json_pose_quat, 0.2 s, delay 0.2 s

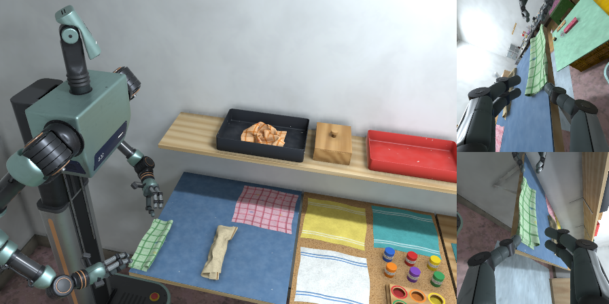R 190 -152 822, 52 81 -28, 47 0 88, 38, tips 0 -28 146, 12 27 147, -12 27 147. L 189 138 822, 52 -81 -27, -47 0 -88, 38, tips 0 28 146, 12 -27 147, -12 -27 147. Base. Camera 754 -1015 1975, -18 80 -56, 97 23 2
{"right": {"position": [0.190, -0.152, 0.822], "rotation": [0.051, 0.374, 0.706, 0.599], "gripper": 0.038, "thumb": [0.000, -0.028, 0.146], "index": [0.012, 0.027, 0.147], "middle": [-0.012, 0.027, 0.147]}, "left": {"position": [0.189, 0.138, 0.822], "rotation": [0.050, -0.373, 0.705, -0.601], "gripper": 0.038, "thumb": [0.000, 0.028, 0.146], "index": [0.012, -0.027, 0.147], "middle": [-0.012, -0.027, 0.147]}, "base": [0.000, 0.000, 0.000]}

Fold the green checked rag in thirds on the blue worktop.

{"right": {"position": [0.180, -0.145, 0.810], "rotation": [0.074, 0.405, 0.702, 0.581]}, "left": {"position": [0.179, 0.131, 0.809], "rotation": [0.055, -0.388, 0.706, -0.590], "gripper": 0.037, "middle": [-0.012, -0.027, 0.146]}}
